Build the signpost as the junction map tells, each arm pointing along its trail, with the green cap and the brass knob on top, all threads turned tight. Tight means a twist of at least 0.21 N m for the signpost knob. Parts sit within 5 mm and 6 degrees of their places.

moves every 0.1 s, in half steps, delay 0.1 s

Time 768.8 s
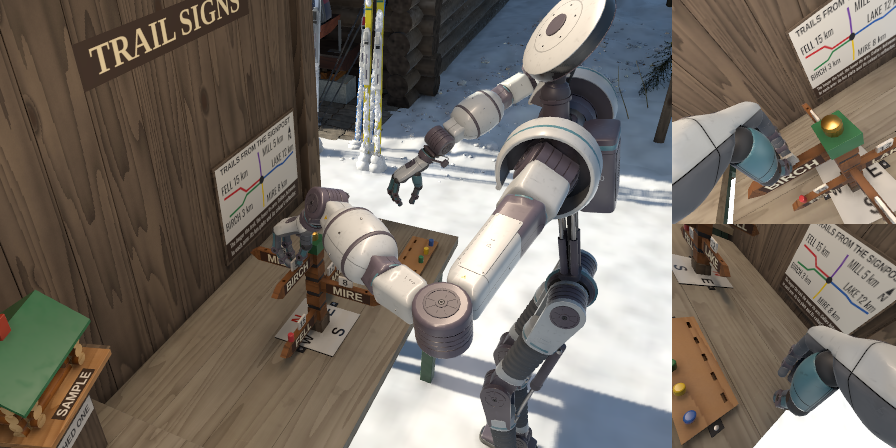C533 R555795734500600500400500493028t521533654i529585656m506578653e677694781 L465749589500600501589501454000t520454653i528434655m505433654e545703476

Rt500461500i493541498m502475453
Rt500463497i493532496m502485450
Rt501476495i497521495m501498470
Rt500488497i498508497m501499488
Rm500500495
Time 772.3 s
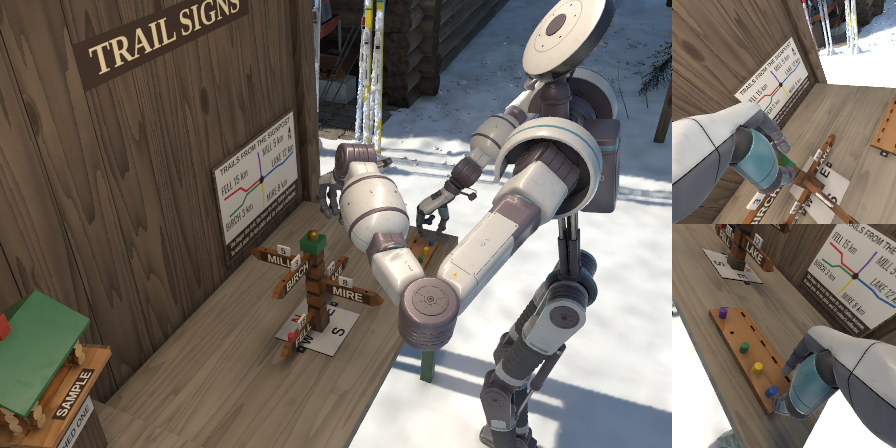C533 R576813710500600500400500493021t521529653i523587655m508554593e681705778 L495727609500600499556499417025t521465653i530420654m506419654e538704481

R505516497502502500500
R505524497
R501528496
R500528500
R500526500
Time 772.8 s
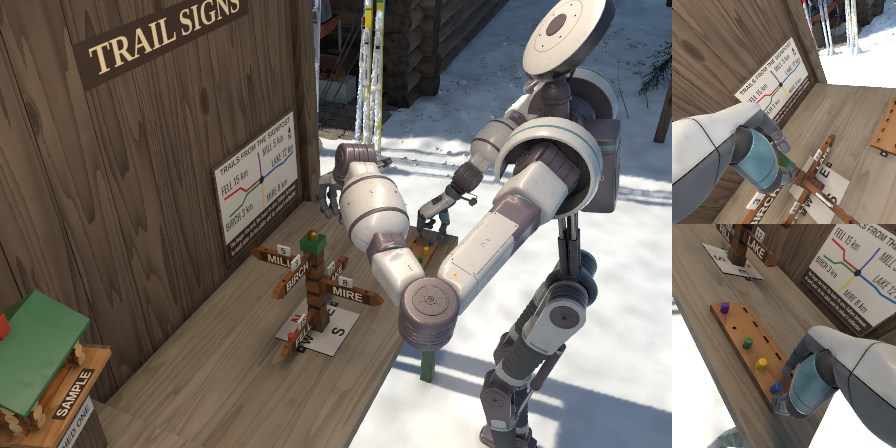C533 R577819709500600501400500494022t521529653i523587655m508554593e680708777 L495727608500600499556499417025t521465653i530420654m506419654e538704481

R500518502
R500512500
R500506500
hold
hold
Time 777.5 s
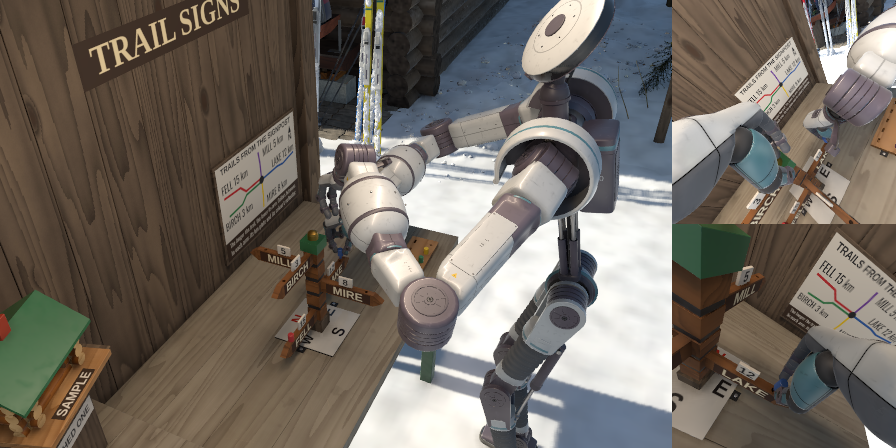C533 R495785648501600500410501544004t521540653i524572655m509556579e582732733 L495727608500600499556499417025t521465653i530420654m506419654e538704481

hold
hold
hold
R500502500
R500506500500500502500
R500508500
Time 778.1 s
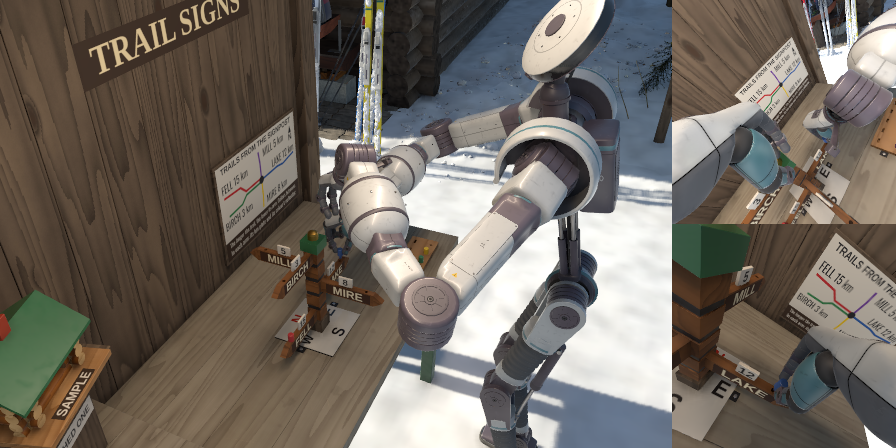C533 R494785648500600500410500544004t521540653i524572655m509556579e583732733 L495727608500600499556499417025t521465653i530420654m506419654e538704481

R500506500
R498504500
R498504500502500502500
R498506500
R500508502
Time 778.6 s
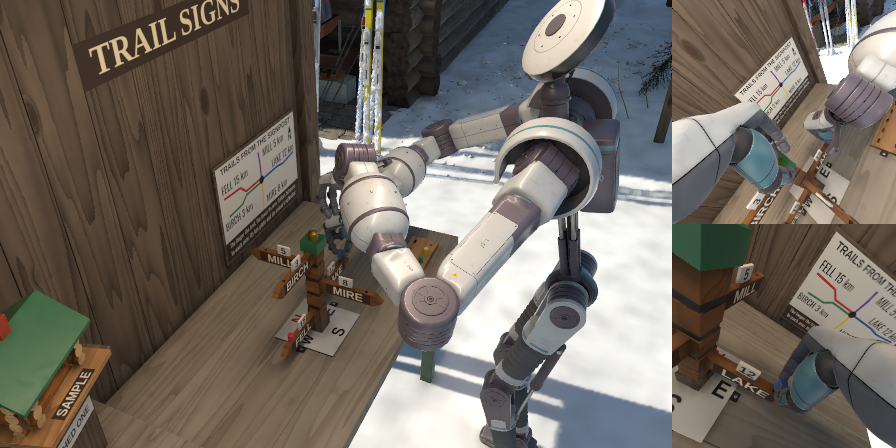C533 R494787648499600500410499544004t521540653i524572655m509556579e583733733 L495727608500600499556499417025t521465653i530420654m506419654e538704481

R499510504
R497510505
R497510503
R500510502t504514496i502487496
R500512500
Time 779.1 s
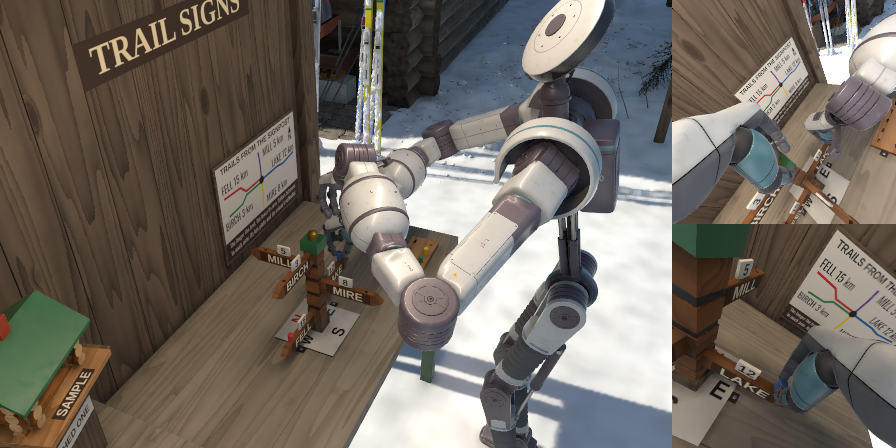C533 R494789649499600500410499544004t521540653i524572655m509556579e584734733 L495727608500600499556499417025t521465653i530420654m506419654e538704481

R500512500
R500512500e498498500
R500510500
R498508500
hold
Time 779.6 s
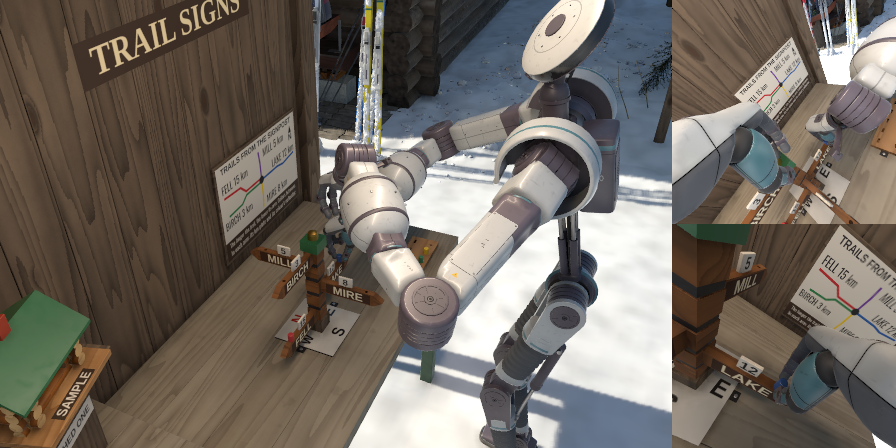C533 R494791648498600500410498544004t522540653i524573655m509556579e584734733 L495726608500600499556499417025t521465653i530420654m506419654e538704481

R500506500
hold
hold
Lt500501501i500498501m500501500
Lt499511503i498486503m500508495
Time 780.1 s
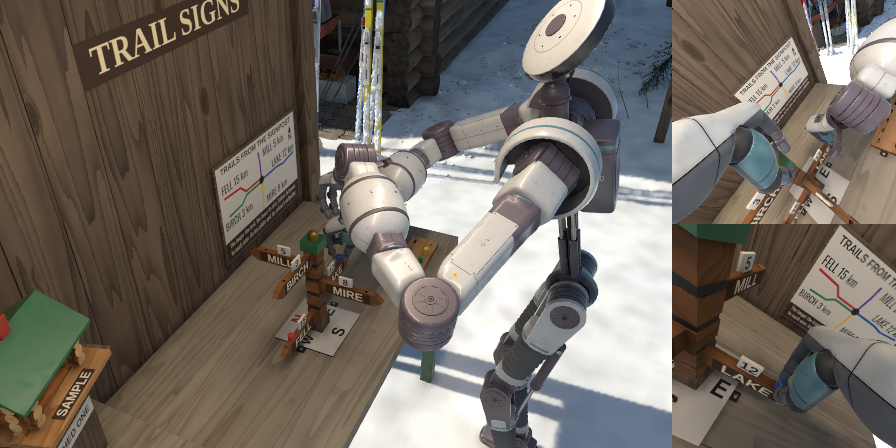C533 R494791648498600500410498544004t522540653i524573655m509556579e584734733 L495727609500600499556499417025t521465653i530420654m506419654e538704481

Lt500527503i496469503m501525471
Lt500539500i494462499m502526450
Lt501537496i493466495m502515453
Lt500525496m501501470
Lm501499486
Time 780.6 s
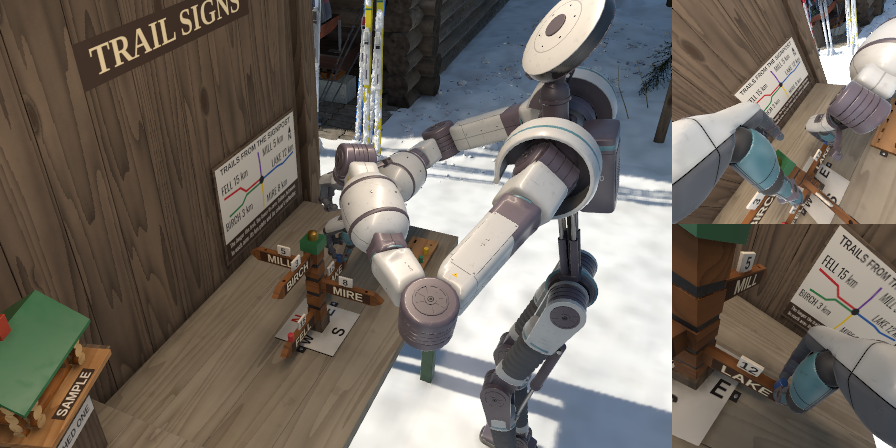C533 R494791648498600500410498544004t522540653i524573655m509556579e584734733 L495727608500600499556499417080t521509653i522373654m508446600e538704481

hold
hold
Lm500500499
hold
Rt501509498i501491498 Lt500493502i500508502
R500504500t500502500i500498500 Lt500489502i500512502
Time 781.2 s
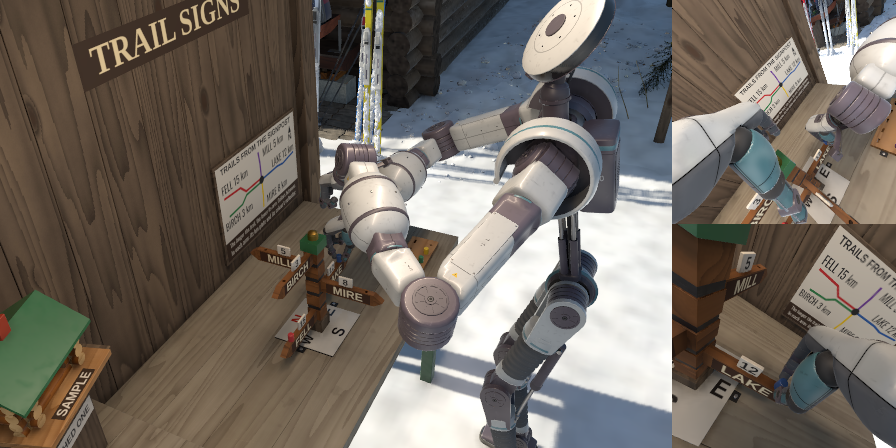C533 R494791648498600500410498544004t522540653i524573655m509556579e584734733 L495727608500600499556499417080t521511653i521375654m509446593e538704481

R500502500t500499500i500501500 Lt500487501i500514501
Lt500488500i500512500
Rt500499499i500501499 Lt500491500i500510500
Lt500491500i500510500
Rt500496500i499504500 Lt500490500i500511500
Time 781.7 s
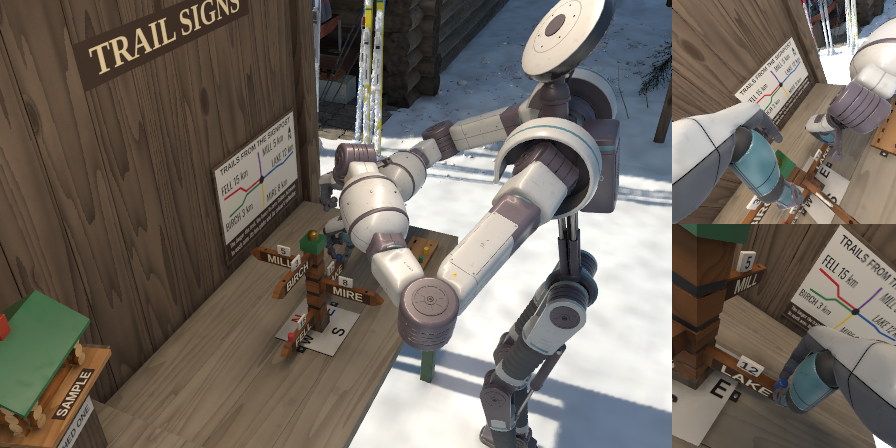C533 R494792649499600500410499544007t522538653i524575655m509556579e584734733 L495726609500600499556499417053t521494654i522395655m509446593e538704481

R502500498t500492500i499510500m500498504 Lt500490500i500511500
R502498498t500489501i499512500m500499504 Lt500490500i500511500
R502490500t500493501i499509500m500499509 Lt500490500i500511500
R500478500t499497500m500500506 Lt500491500i500505500
R500460500m500500508 Lt500491500i500505500
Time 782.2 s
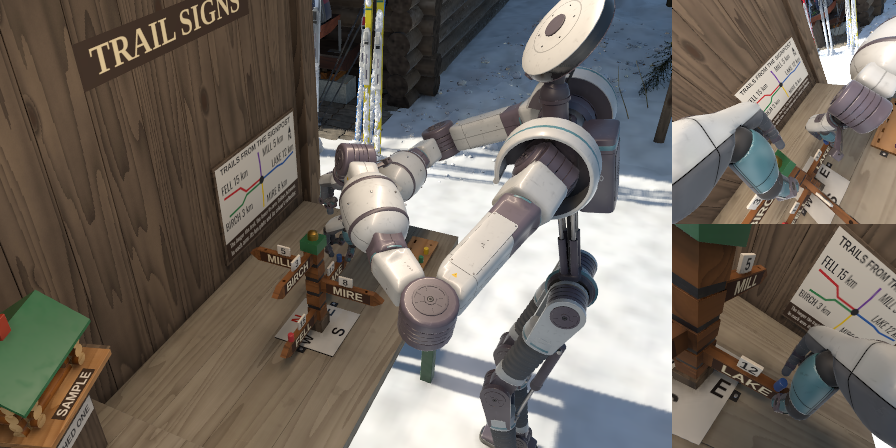C533 R494789649498600500410498544022t522528654i523587655m509554587e584734733 L495726608500600499556499417032t521480654i522409655m509446593e538704481

R505450505t500501500m500500503 Lt500501500i500502500
R515456526m500500503e510474529 Lt501495499i502510499m500500498
R525470551m500500503e528474547 L503504505t500499500i500502500m499500500
R538470576e549474564 L514514518500502500500t500495500i500501500m500500501
R548464589500498498500e565472574 L527528533500506500500t500499500i500499500m500500501
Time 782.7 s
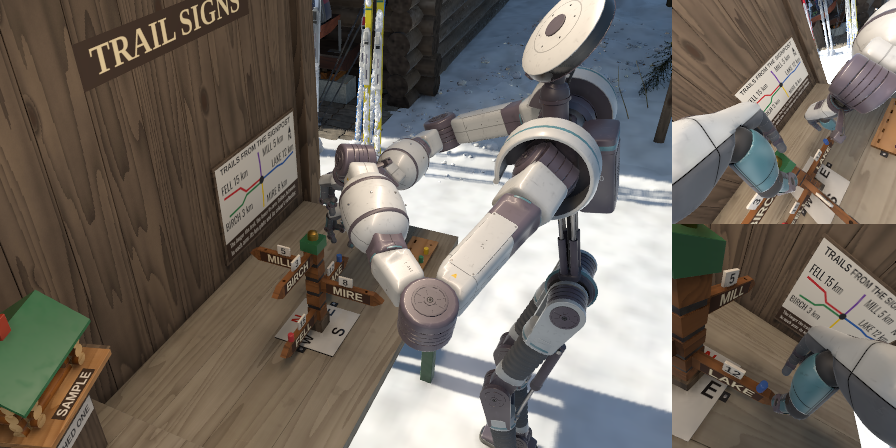C533 R499779657498600501410498544021t522529653i522588655m509554592e589728742 L495728610500600500556500417025t521475653i523414655m508446593e538705482

R550458595500492498500e576462583 L542540549500508500500t501490498i501510498m500500498
R551460594500486498500e585456585 L552550559498510500500t500498500i500499500m500500499
R552468594498478498500e599456586 L559560567498510500500m500500501
R554472594498474498500e610454583 L560562571500512502500t499502501i499494501m500500501
R558482595498472500500e620452577 L562564571500512500500m500500501
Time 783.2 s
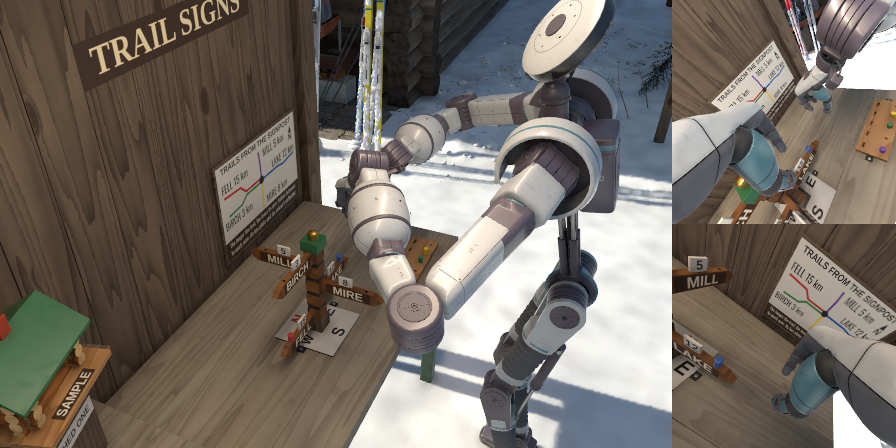C533 R512770682499600501405499531021t522529653i522588655m509554593e612718763 L508741624500600499548499413022t522471653i523413655m509446593e533719493

R563492594500470500500e626454568 L566562572500512500500
R565508593500470498500e631458556 L564564572500512500500
R564520590498472498500e630462544 L564566570500512500500
R564530588498472500500e625462535 L562566570500512500500
R565540584498472500500 L564566572500512500500
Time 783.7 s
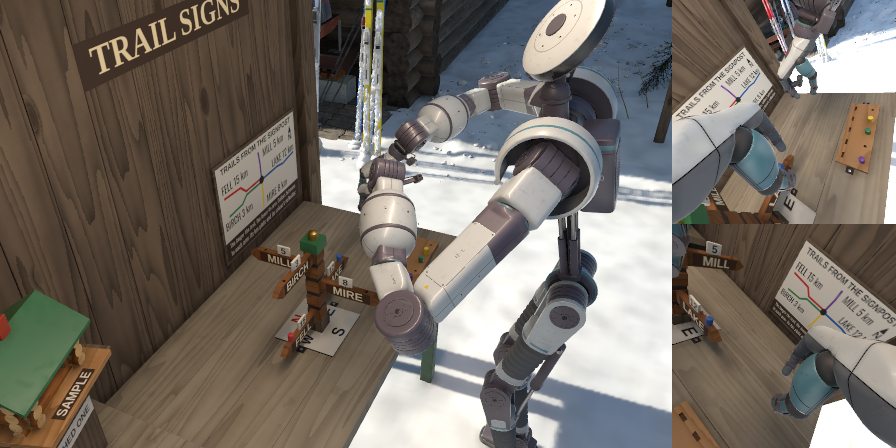C533 R528772705499600501400499505021t522529653i522588655m509554593e644707777 L524757643500600499539499408022t521471653i522413655m509446593e531737510

R565546583498478498500 L564566572500512500500
R566548581498484498500 L562564571500512500500
R567556575 L560566569500512500500
R566558568500498500500 L562566570500512500500
R562556563 L562566570502512500500e518550566
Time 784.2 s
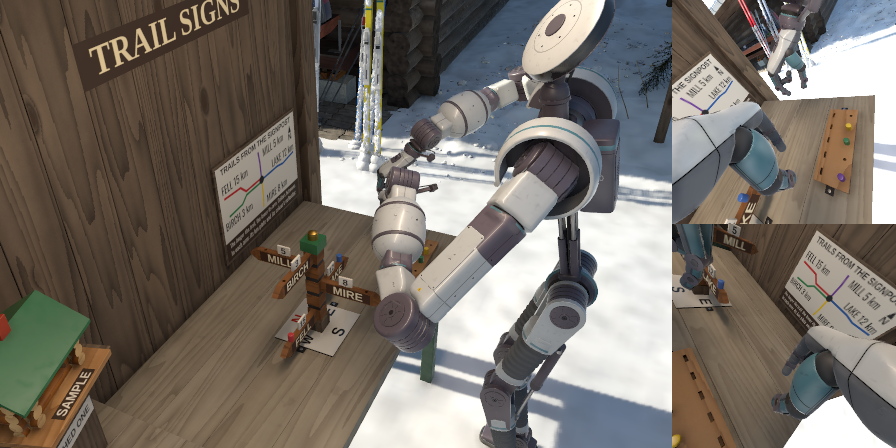C533 R545785725500600500400500493021t522529653i522588655m509554593e669701780 L540774661500600499529499404022t521471653i522413655m509446593e533753528

R557550554 L562568570502512500500
R546542541 L561568567500512500500
R533532526 L561568567500512500500
R515516514 L559568567502510500500
L559570567502510500500
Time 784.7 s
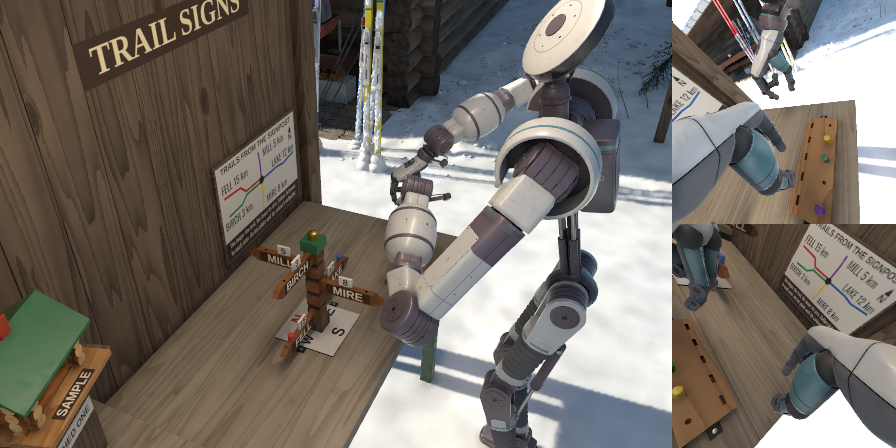C533 R555795735500600500400500493021t522529653i522588655m509554593e680699779 L557793681500600499518499402022t521471653i522413655m509446593e539765545

L559572567502512500500
L557572564500512500500
L549568554500510500500
L539560544502508500500e521518534
L526550529502506500500e514512520
